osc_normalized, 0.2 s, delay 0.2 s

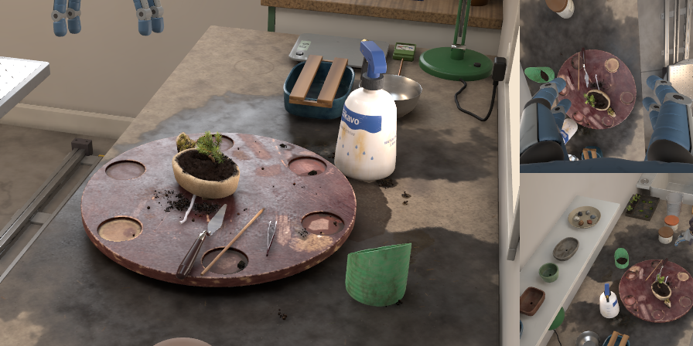R 701 -224 348, 13 -24 -96, -98 11 -16, 117, tips 18 -67 147, 18 66 147, -18 66 147, -18 -66 147. Camera 1167 -1310 786, -19 84 -50, 97 23 2

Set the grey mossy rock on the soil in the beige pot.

[0.108, 0.173, -0.191, 0.040, 0.020, 0.141, -0.43, 0.000, 0.015, 0.001, 0.000, -0.045, 0.000, 0.000, -0.045, 0.000, 0.000, 0.045, 0.000]
